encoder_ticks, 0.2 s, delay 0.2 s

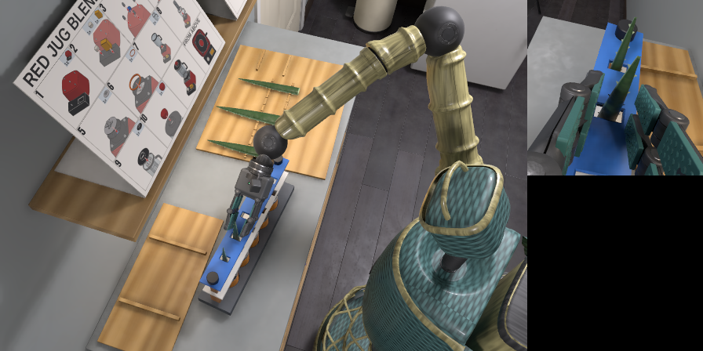R joints 148 19 52 116 21 -32 99, 528 208 1069, -15 79 -59, 98 18 0, 32. Torso joints 433. Base. Camera 145 605 2223, 31 -41 -86, -80 -60 0
3731,2268,2641,3365,2291,1689,3170,32,433,0,0,2048

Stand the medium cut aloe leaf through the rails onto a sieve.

3737,2273,2639,3365,2290,1682,3171,32,434,0,0,2048
